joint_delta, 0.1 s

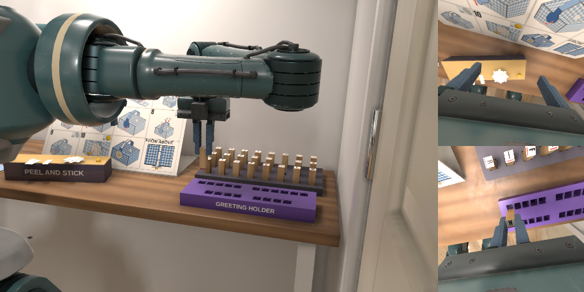R joints 81 89 -76 135 93 -94 46, 301 -341 112, 1 -1 -100, -1 -100 1, 15. L joints 99 12 -89 105 -80 90 -87, 356 -26 148, -1 0 -100, 0 -100 0, 110. Torso joints 344. Base. Camera -530 -570 353, 94 22 -26, 23 -97 3

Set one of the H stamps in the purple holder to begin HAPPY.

R497501500505507505510485
